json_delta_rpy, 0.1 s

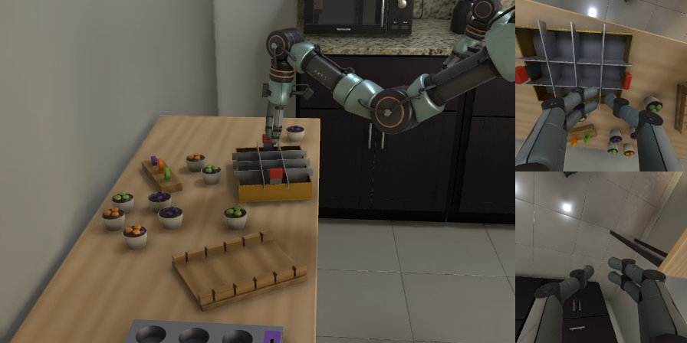R 535 -311 159, 26 14 -96, 45 86 25, 19, tips 0 -19 146, 12 18 147, -12 17 147. L 635 370 152, 8 10 -99, -76 65 0, 9, tips 0 14 145, 12 -13 147, -12 -13 146. Base. Camera -406 1429 756, 65 -63 -43, -70 -72 -2

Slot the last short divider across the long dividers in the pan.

{"right": {"grip": 0.16}, "left": {"position": {"x": -0.1, "y": -0.4, "z": 0.6}, "grip": 0.08}}
